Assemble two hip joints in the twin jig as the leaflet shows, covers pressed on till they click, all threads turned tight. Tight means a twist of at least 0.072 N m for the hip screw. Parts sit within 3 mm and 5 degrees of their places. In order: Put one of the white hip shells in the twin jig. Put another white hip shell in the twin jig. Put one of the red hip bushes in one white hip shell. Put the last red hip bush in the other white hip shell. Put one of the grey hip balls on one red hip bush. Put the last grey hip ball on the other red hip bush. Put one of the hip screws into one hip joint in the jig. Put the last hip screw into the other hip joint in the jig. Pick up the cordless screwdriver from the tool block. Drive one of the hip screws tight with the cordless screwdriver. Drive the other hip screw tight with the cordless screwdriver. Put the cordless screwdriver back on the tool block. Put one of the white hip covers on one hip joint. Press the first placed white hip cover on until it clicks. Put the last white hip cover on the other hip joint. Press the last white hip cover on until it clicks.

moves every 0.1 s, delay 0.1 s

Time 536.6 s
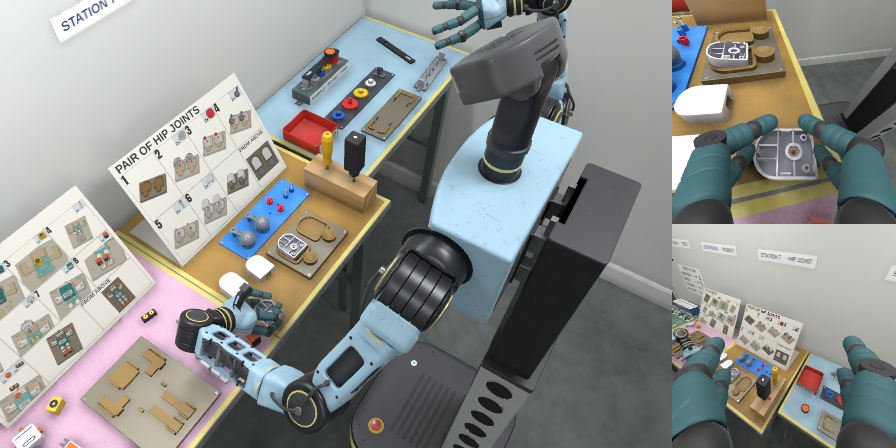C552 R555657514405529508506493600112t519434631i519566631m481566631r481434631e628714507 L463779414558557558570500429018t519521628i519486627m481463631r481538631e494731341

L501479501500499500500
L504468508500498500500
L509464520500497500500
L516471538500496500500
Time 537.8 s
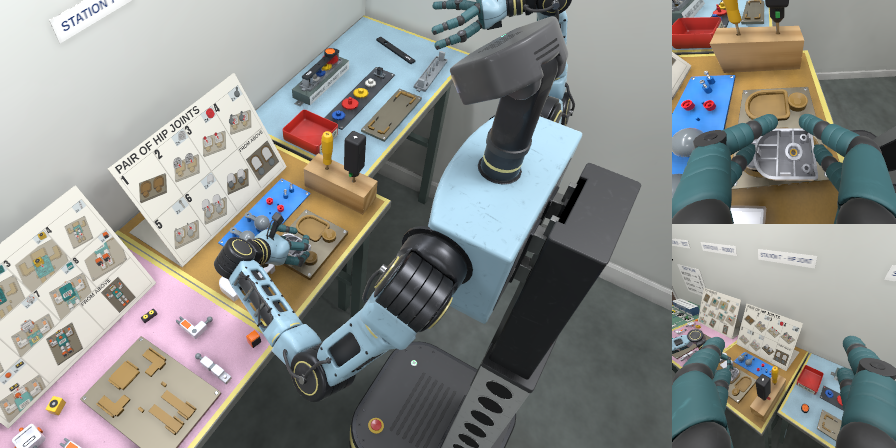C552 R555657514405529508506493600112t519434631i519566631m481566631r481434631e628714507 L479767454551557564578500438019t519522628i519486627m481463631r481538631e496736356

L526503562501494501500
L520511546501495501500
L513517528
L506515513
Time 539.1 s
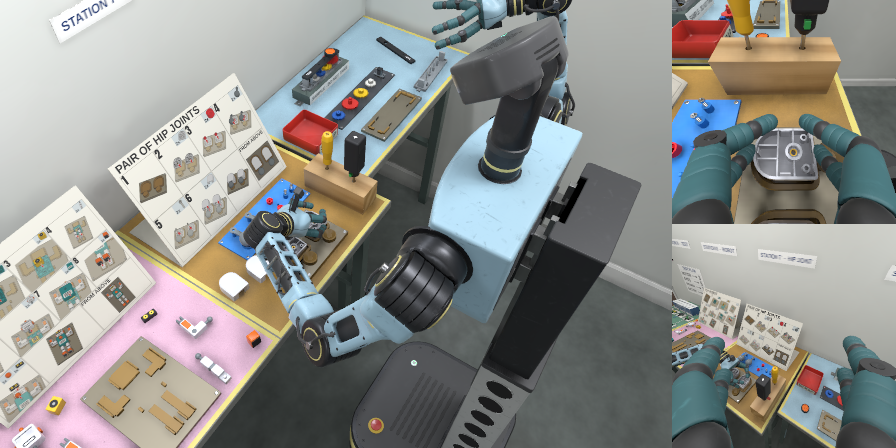C552 R555657514405529508506493600112t519434631i519566631m481566631r481434631e628714507 L487772476546558567582500443019t519522628i519486627m481463631r481538631e500737372

L500504499t500505502i500492503m500517498r500483498
Lt500515503i500480504m500503500r500496500
Lt500521502i500472504m500494500r500505500
Lt500517501i500476502m500493500r500507500
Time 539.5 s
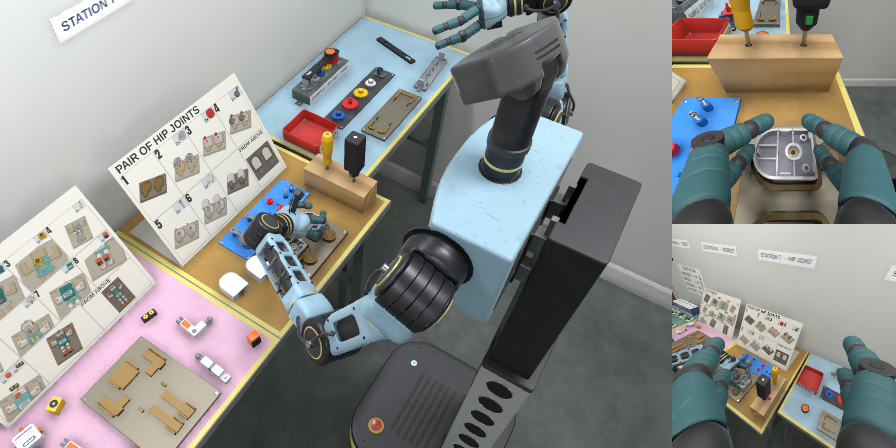C552 R555657514405529508506493600112t519434631i519566631m481566631r481434631e628714507 L487774476546557568582500443031t519527630i519480629m481463631r481538631e500737373

Lm500493500r500508500
Lm500496500r500508500
Lm500499500r500509500
L501502498500500501500i500499500r500509500
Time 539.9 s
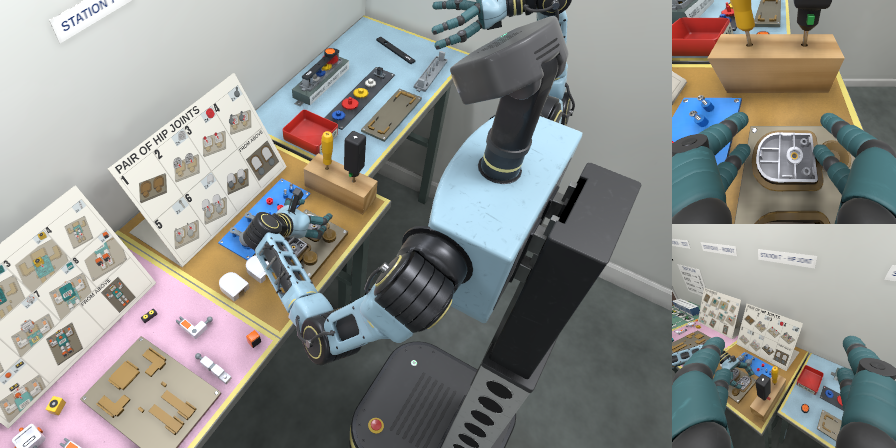C552 R555657514405529508506493600112t519434631i519566631m481566631r481434631e628714507 L487774476546557567582500443071t519544631i519457631m481455631r481540631e500737373

Lr500504500
hold
Lr500497500
hold
Lr500496500
hold
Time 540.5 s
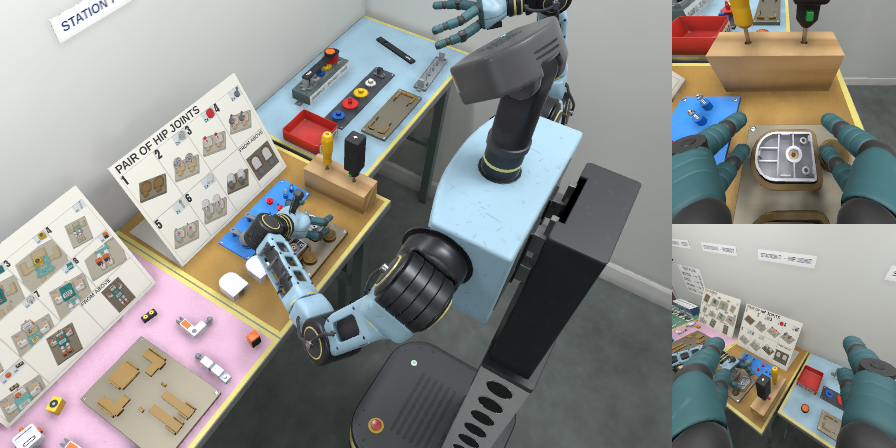C552 R555657514405529508506493600112t519434631i519566631m481566631r481434631e628714507 L487774476546558567582500443072t519544631i519456631m481455631r481546631e500737373

L500495499r500497500
L500488499r500497500
L495483493499500499500
L488484483499500498500r500499500
L480487471498500496500
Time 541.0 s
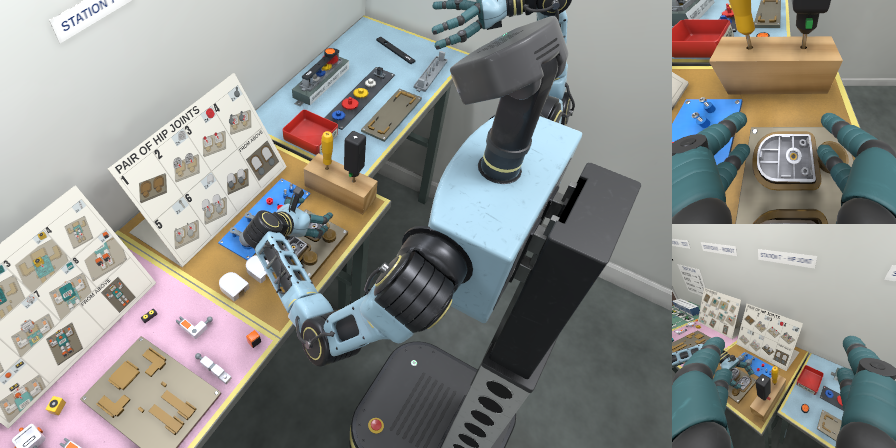C552 R555657514405529508506493600112t519434631i519566631m481566631r481434631e628714507 L487772476546558567582500443072t519544631i519456631m481455631r481544631e500737372

L473492461497500494500
L472496460496500494500
L474501465497500494500
L481506474498500496500
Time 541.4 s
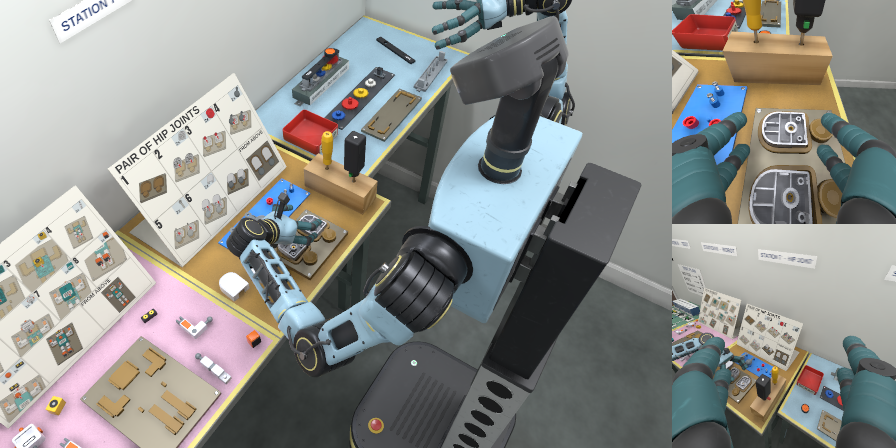C552 R555657514405529508506493600112t519434631i519566631m481566631r481434631e628714507 L479768466549558566583494444072t519544631i519456631m481455631r481544631e496736366

L489511484
L497513490499500499500
L502511494
L504508495
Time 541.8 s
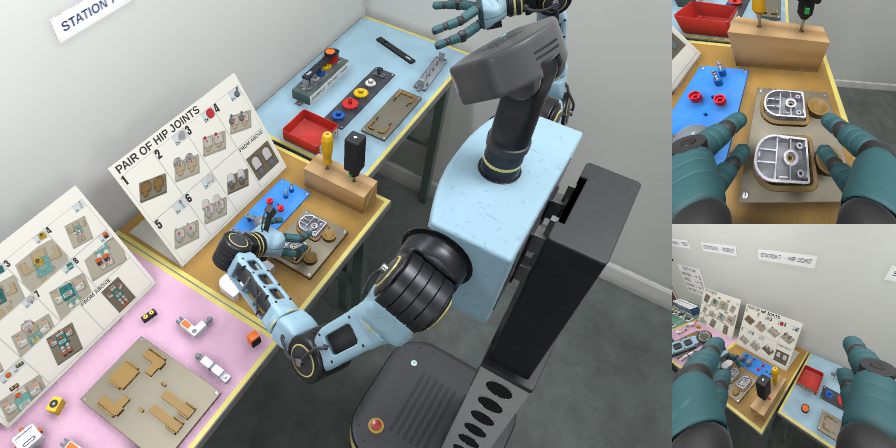C552 R555657514405529508506493600112t519434631i519566631m481566631r481434631e628714507 L475771459551557565582490444072t519544631i519456631m481455631r481544631e495736364

L505504495
hold
L503500497
L501498499
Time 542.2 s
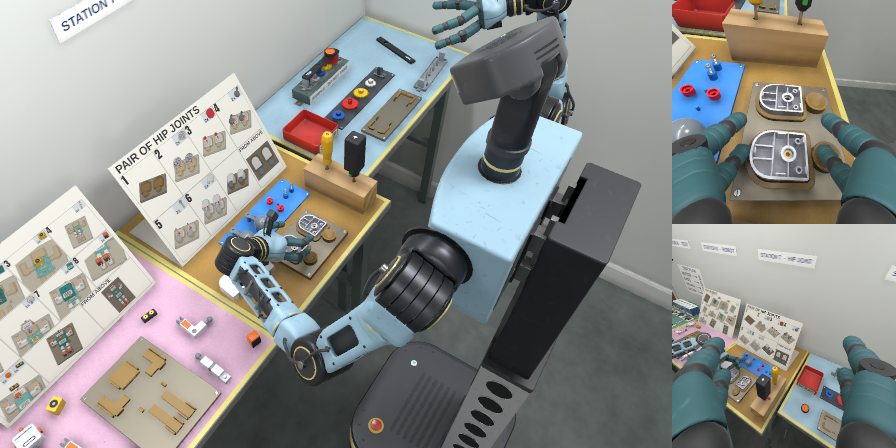C552 R555657514405529508506493600112t519434631i519566631m481566631r481434631e628714507 L476773458551557564582490444072t519544631i519456631m481455631r481544631e496736363

L499496500
L498493501
L498491500
L499491499
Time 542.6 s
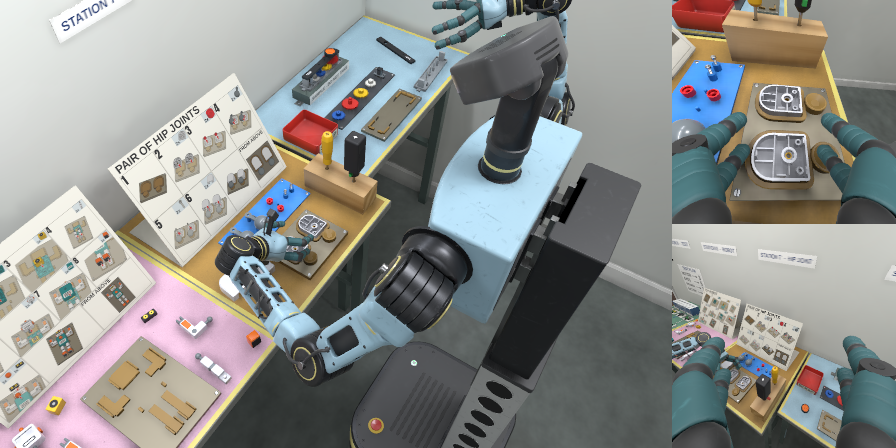C552 R555657514405529508506493600112t519434631i519566631m481566631r481434631e628714507 L476772458551557564582490444072t519544631i519456631m481455631r481544631e496736363

hold
L500497499
hold
hold
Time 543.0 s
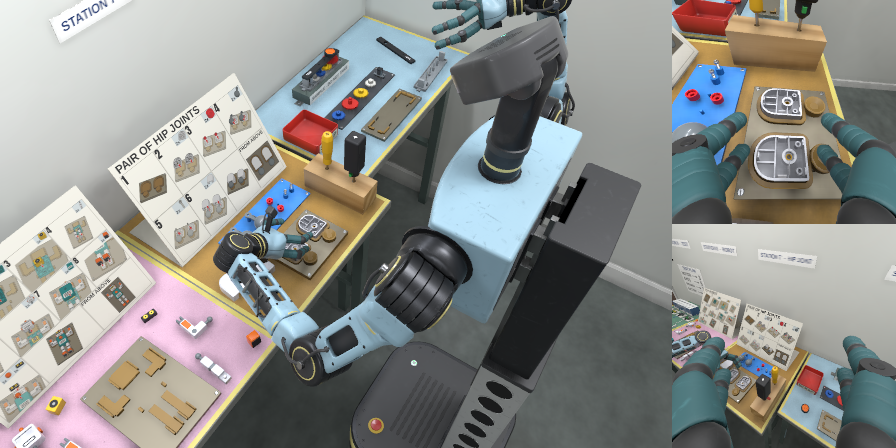C552 R555657514405529508506493600112t519434631i519566631m481566631r481434631e628714507 L475770458551557564582490444072t519544631i519456631m481455631r481544631e495736363

L498498508500497501500t500494500i500506500m500506500r500493500
L495497518500495502500t500488500i500512500m500512500r500487500
L492496533500491503500t500488500i500512500m500512500
L489495544499487505500t500488500i500512500m500512500r500488500
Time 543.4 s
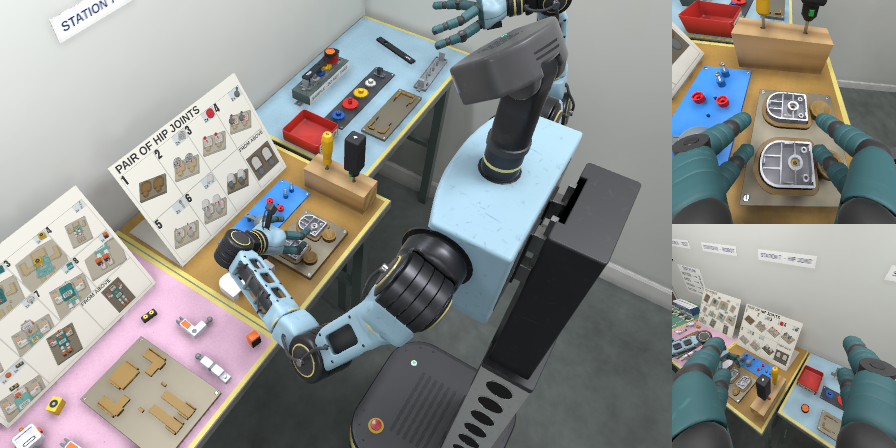C552 R555657514405529508506493600112t519434631i519566631m481566631r481434631e628714507 L474770462548558566584491447057t519536631i519463631m481462631r481536631e495736364

L487494553499485506500t500488500i500512500m500512500r500488500
L485493557499484507500t500496500i500505500m500505500r500496500
L485495557499483507500t500495499i500508499m500508499r500492499
L486498552499483507500t500497500i500505500m500505500r500496500
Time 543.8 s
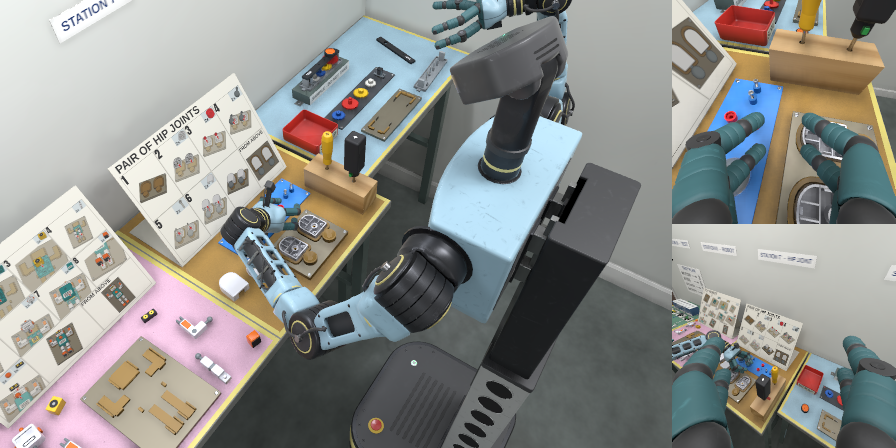C552 R555657514405529508506493600112t519434631i519566631m481566631r481434631e628714507 L470769479534561571592495460036t519525631i519473631m481473631r481526631e494734375

L490506539499486506500t500495499i500507498m500507498r500494499
L494511524499489504500t500490497i500515495m500515495r500486496
L498511511t500497499i500505499m500505499r500496499
Lt500502501i500497501m500498501r500503501
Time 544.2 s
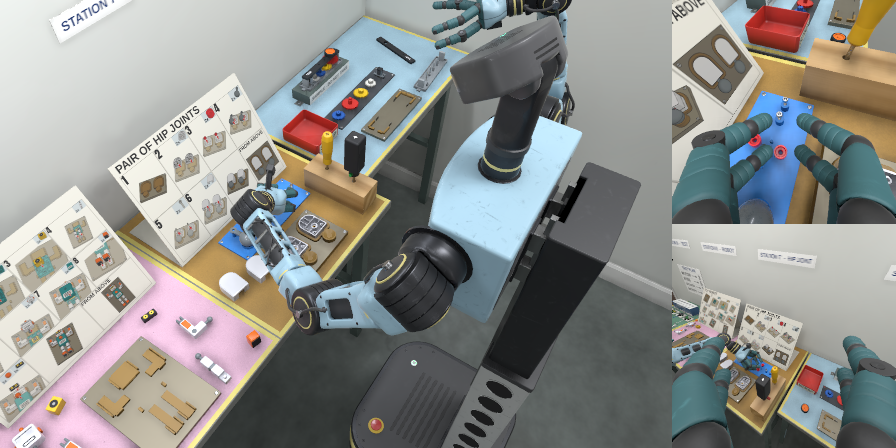C552 R555657514405529508506493600112t519434631i519566631m481566631r481434631e628714507 L466771491521564574597499474017t519517629i519484629m481484629r481516629e495731385

Li500493503
Lm500495502r500505502
hold
hold
L500505500
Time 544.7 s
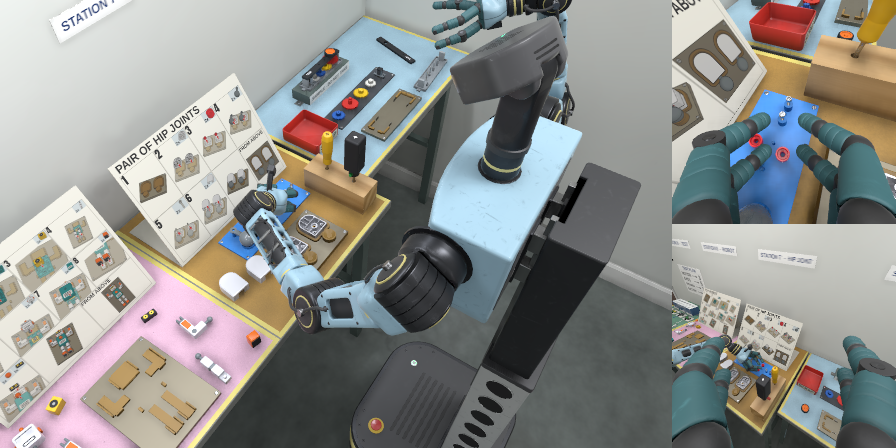C552 R555657514405529508506493600112t519434631i519566631m481566631r481434631e628714507 L466772492519564574597500476026t519521631i519479631m481479631r481521631e496731386

L500511501
L500514501
L500515500t500496500i500505500m500505500r500495500
L500511499
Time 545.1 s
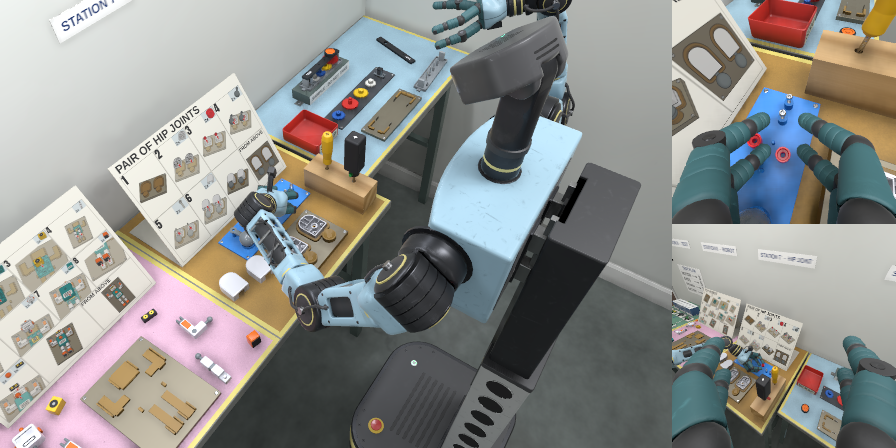C552 R555657514405529508506493600112t519434631i519566631m481566631r481434631e628714507 L466775493519564574597500476027t519521631i519479631m481479631r481522631e496730387

L500507498t500495500i500505500m500505500r500495500
L500503498t500499500i500501500m500501500r500499500
Lt500496499i500506498m500506498r500494498
Lt500498500i500502500m500502500r500498500
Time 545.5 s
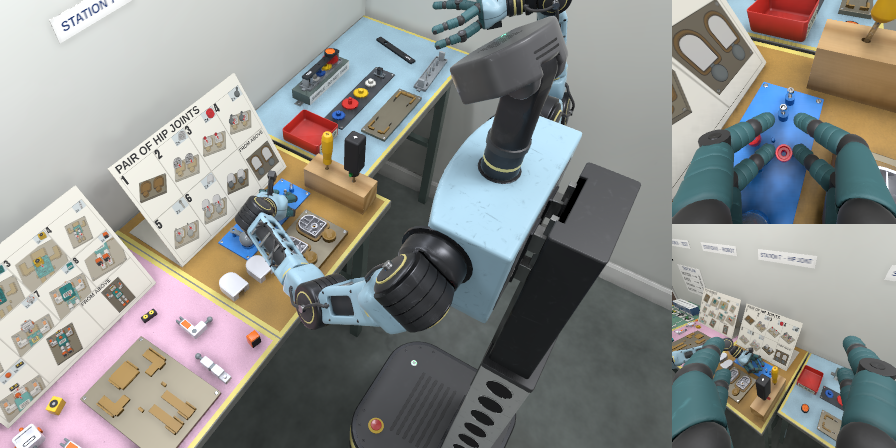C552 R555657514405529508506493600112t519434631i519566631m481566631r481434631e628714507 L466778493519564574597500476017t519517631i519483631m481483631r481517631e497730388

Lt500497499i500506498m500506498r500494498
Lt500494498i500510496m500511496r500489496
Lt500492496i500514494m500516493r500484493
L500496499t500493497
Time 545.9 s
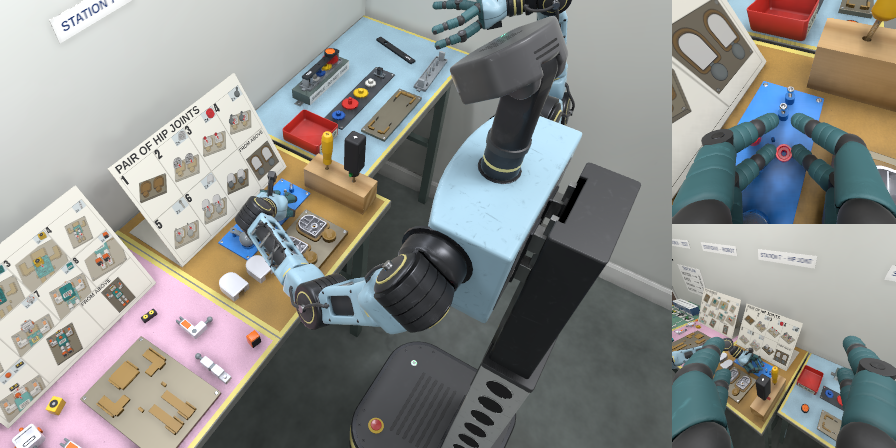C552 R555657514405529508506493600112t519434631i519566631m481566631r481434631e628714507 L466778492519564574597500476008t519513630i519489629m481485631r481515631e497730388

L500491499t500505503i500492504m500500501r500500501
L502482498500501500500
L505474495500502500500
L516472487500505500500
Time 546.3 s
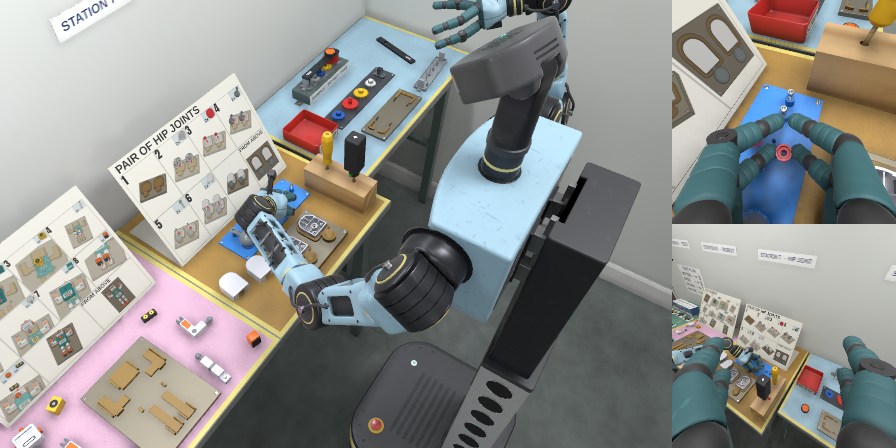C552 R555657514405529508506493600112t519434631i519566631m481566631r481434631e628714507 L466776493519564574597500476006t519513631i519490630m481484631r481516631e496730387

L530478476500507500500i500498500
L544488466500510500500
L551496460500511500500m500502500r500498500
L550500461501510499500m500503499
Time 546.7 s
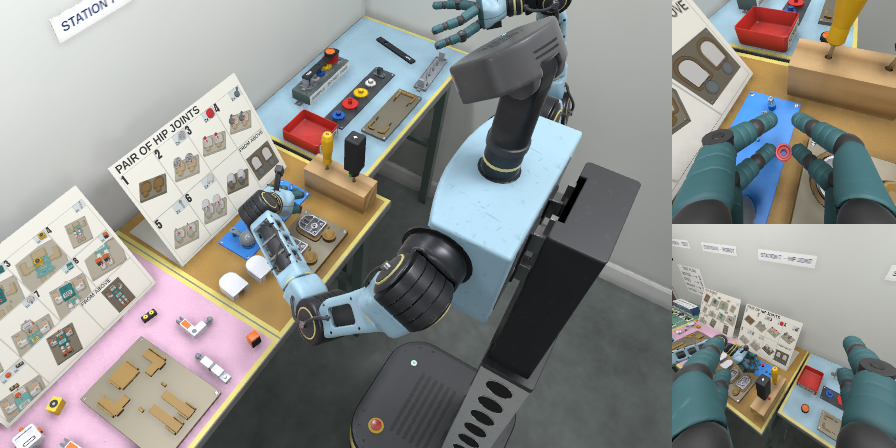C552 R555657514405529508506493600112t519434631i519566631m481566631r481434631e628714507 L473769487523565573595500470013t519515631i519486631m481484632r481516632e498734379

L542502468501509499500r500498499
L529502477r500497499
L517502487500504499500
Lm500503499r500497499
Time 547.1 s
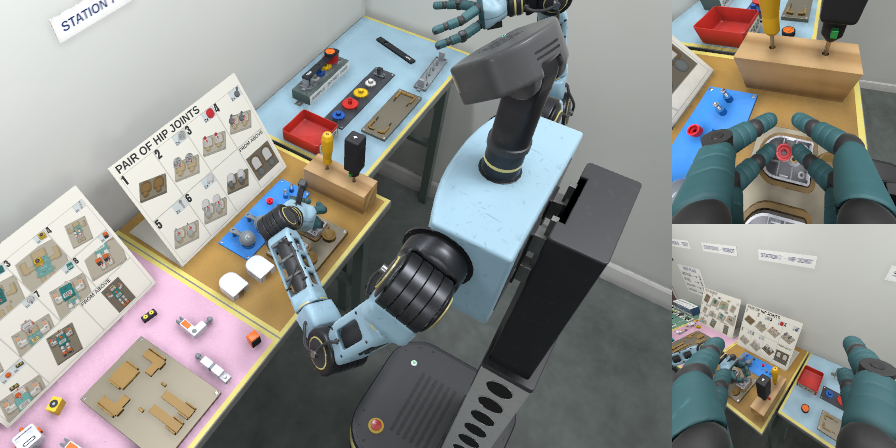C552 R555657514405529508506493600112t519434631i519566631m481566631r481434631e628714507 L487769476529564571592501461013t519515631i519486631m481485632r481516632e503739368

hold
hold
Lm500503498r500496498
hold
